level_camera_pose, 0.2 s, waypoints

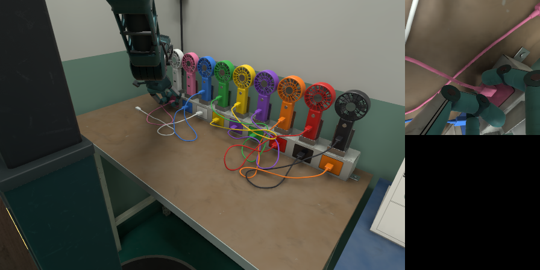R -132 419 946, 26 93 26, 64 -36 68, 33, tips 0 29 105, 19 11 140, -20 11 140. Base. Camera 439, 1 50 86, 100 -1 0
R467605487526593526564464568033t500500500i500500500m500500500 B500500500

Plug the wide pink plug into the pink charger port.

R467605487526593526564464568041t500500501i503502505m500500505
